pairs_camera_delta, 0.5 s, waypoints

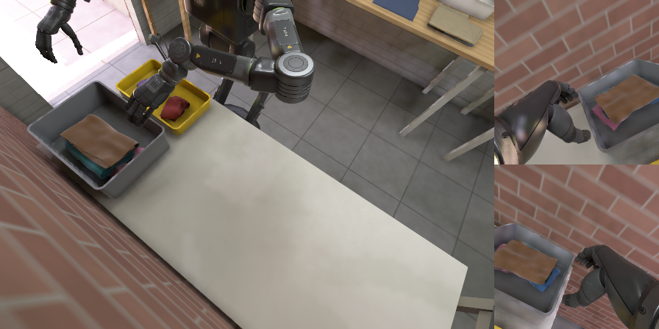R -619 -376 817, -5 72 69, -51 57 -64, 77, tips 15 1 124, 21 93 125, 4 92 125, -13 93 122, -27 92 108. L -321 -167 743, -42 46 78, 57 -53 62, 76, tips 15 -2 124, 21 -92 125, 4 -92 125, -13 -93 122, -28 -95 107. Base. Camera 892, 7 -42 -90

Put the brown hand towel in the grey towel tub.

R: position x=+6 y=-41 z=+0 rotation rx=-0.6 ry=+0.8 rz=-0.4 grip=+15 thumb thumb_x=+0 thumb_y=-9 thumb_z=+0 index index_x=+0 index_y=+9 index_z=+0 middle middle_x=+0 middle_y=+9 middle_z=+0 ring ring_x=+0 ring_y=+9 ring_z=+0 little little_x=-1 little_y=+9 little_z=-4 | L: position x=+36 y=-21 z=-7 rotation rx=+0.4 ry=-0.3 rz=+0.6 grip=+15 thumb thumb_x=+0 thumb_y=+9 thumb_z=+0 index index_x=+0 index_y=-9 index_z=+0 middle middle_x=+0 middle_y=-10 middle_z=+0 ring ring_x=+0 ring_y=-9 ring_z=+0 little little_x=+0 little_y=-7 little_z=-3 | base forward=+0 left=+0 turn_left=+0.0
